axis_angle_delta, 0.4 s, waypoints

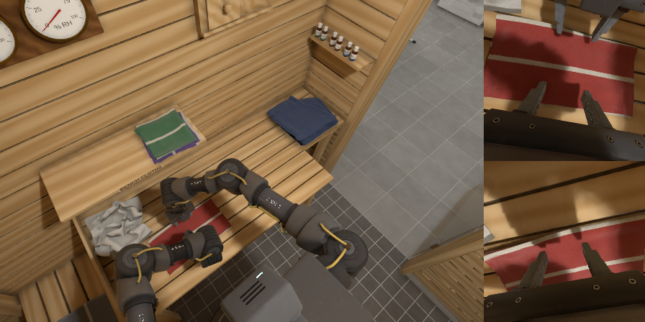R 592 -61 45, 4 0 -100, -6 -100 0, 60. L 468 -46 48, 55 -4 -84, -8 -100 0, 62. Base. Camera 122 47 1189, 39 -37 -85, -66 -75 2

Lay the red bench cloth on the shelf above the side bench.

right position: 0.0 0.3 -0.2; rotation: -0.64 0.02 -0.77 0.5; gripper: 6.2
left position: 0.0 0.0 -0.1; rotation: -0.56 0.45 0.70 0.4
base: 0.0 0.0 0.1
